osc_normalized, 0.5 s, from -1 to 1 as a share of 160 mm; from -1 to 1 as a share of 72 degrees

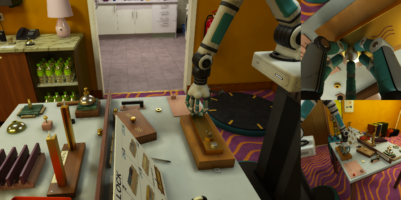R 486 66 82, 0 0 -100, 100 6 0, 32, tips 0 -24 146, 22 -7 146, 14 19 147, -14 19 147, -23 -7 146. Base. Camera 808 1014 662, -9 -88 -47, -99 11 -1

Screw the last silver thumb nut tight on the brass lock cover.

[0.002, 0.004, 0.001, 0.000, 0.002, 0.795, 0.60, 0.000, 0.000, 0.000, 0.000, 0.000, 0.000, 0.000, 0.000, 0.000, 0.000, 0.000, 0.000, 0.000, 0.000, 0.000, 0.000, 0.000, 0.000]
